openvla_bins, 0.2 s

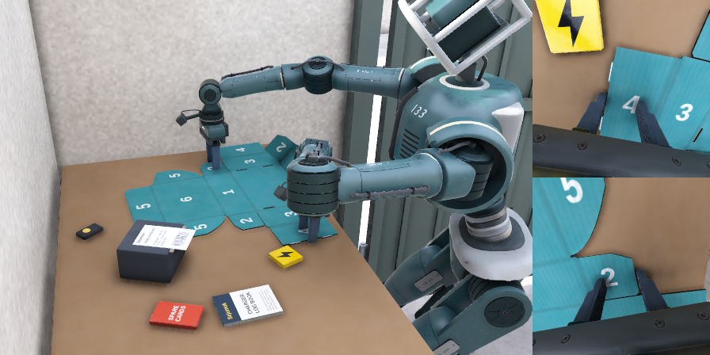R -153 -45 1676, 0 91 41, -35 -38 86, 45. L 98 125 1357, -4 85 52, -34 -50 80, 44. Base. Camera 756, 1 -89 -47

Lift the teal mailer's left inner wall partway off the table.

129 129 127 128 128 128 104 127 128 129 128 128 128 100 128 128 128
